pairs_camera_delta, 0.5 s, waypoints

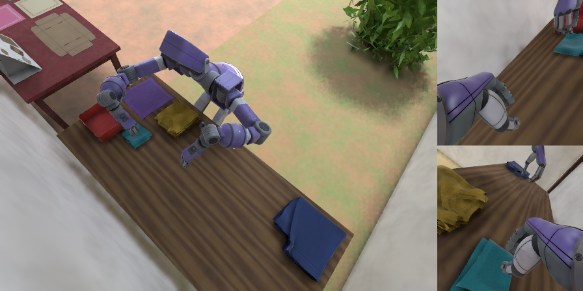R -476 -93 1238, -10 41 91, 74 64 -21, 25, tips 15 27 124, 21 66 125, 4 67 125, -13 68 121. L -144 69 1113, -6 44 89, 88 -40 26, 31, tips 15 -24 124, 21 -70 126, 4 -70 125, -12 -70 121. Base. Camera 1196, 6 -44 -89

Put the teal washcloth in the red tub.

R: position x=+25 y=+34 z=+20 rotation rx=-1.8 ry=+1.6 rz=-0.9 grip=+18 thumb thumb_x=+0 thumb_y=-9 thumb_z=+0 index index_x=+0 index_y=+9 index_z=+0 middle middle_x=+0 middle_y=+9 middle_z=+0 ring ring_x=+0 ring_y=+8 ring_z=+0 | L: position x=+0 y=+0 z=+0 rotation rx=+0.1 ry=-0.1 rz=-0.1 grip=-1 thumb thumb_x=+0 thumb_y=+0 thumb_z=+0 middle middle_x=+0 middle_y=+0 middle_z=+1 ring ring_x=+0 ring_y=+1 ring_z=+1
